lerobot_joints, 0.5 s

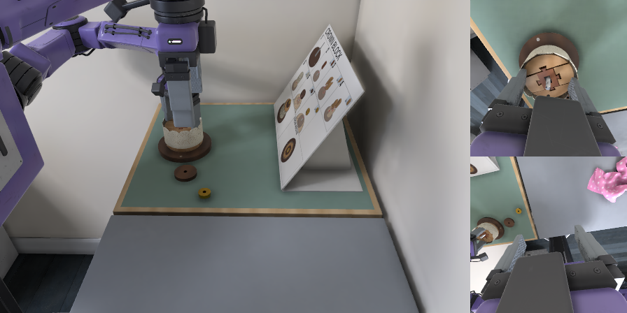R joints 140 1 62 62 104 120 -170, 489 17 343, 0 0 -100, 0 -100 0, 94. L joints 139 90 45 122 -50 -116 129, 397 389 89, -1 1 -100, 85 -52 -1, 80. Torso joints 658. Base. Camera 582 -494 614, -4 80 -59, 100 3 -3
{"right_j1.pos": 140.1, "right_j2.pos": 1.5, "right_j3.pos": 62.5, "right_j4.pos": 61.5, "right_j5.pos": 103.8, "right_j6.pos": 119.6, "right_j7.pos": -169.9, "right_grip.pos": 100, "left_j1.pos": 139.5, "left_j2.pos": 90.3, "left_j3.pos": 44.8, "left_j4.pos": 121.6, "left_j5.pos": -49.7, "left_j6.pos": -115.6, "left_j7.pos": 128.6, "left_grip.pos": 85, "t1.pos": 658.0, "forward.pos": 0.0, "left.pos": 0.0, "turn_left.pos": 0.0}

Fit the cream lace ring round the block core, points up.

{"right_j1.pos": 140.1, "right_j2.pos": 1.4, "right_j3.pos": 62.5, "right_j4.pos": 61.4, "right_j5.pos": 103.8, "right_j6.pos": 119.6, "right_j7.pos": -170.0, "right_grip.pos": 100, "left_j1.pos": 139.3, "left_j2.pos": 90.7, "left_j3.pos": 44.6, "left_j4.pos": 121.8, "left_j5.pos": -50.5, "left_j6.pos": -115.0, "left_j7.pos": 127.7, "left_grip.pos": 77, "t1.pos": 658.0, "forward.pos": 0.0, "left.pos": 0.0, "turn_left.pos": 0.0}
